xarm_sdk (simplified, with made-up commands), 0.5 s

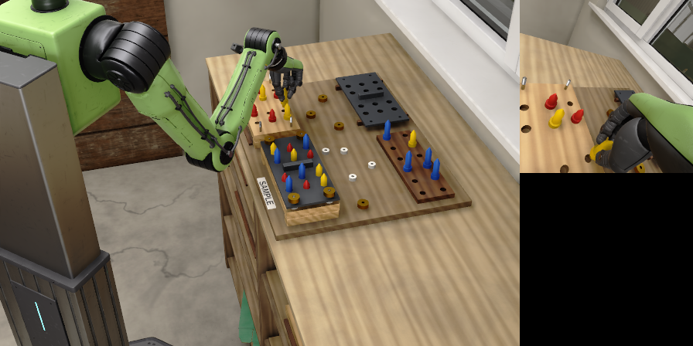R 587 -188 111, 0 0 -100, 99 -11 0, 6, tips 15 36 124, 24 58 125, 6 56 125, -10 41 61. Base. Camera -805 -963 1060, 68 42 -60, 50 -86 -4
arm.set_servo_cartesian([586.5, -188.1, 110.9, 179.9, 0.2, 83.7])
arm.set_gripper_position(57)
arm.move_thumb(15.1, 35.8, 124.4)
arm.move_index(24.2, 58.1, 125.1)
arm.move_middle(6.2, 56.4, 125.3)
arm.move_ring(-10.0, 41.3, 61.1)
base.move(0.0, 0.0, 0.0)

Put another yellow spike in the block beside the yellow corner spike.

arm.set_servo_cartesian([586.2, -187.0, 99.4, 179.9, 0.1, 83.7])
arm.set_gripper_position(0)
arm.move_thumb(14.5, 40.3, 123.3)
arm.move_index(23.3, 56.4, 124.5)
arm.move_middle(6.1, 53.1, 123.8)
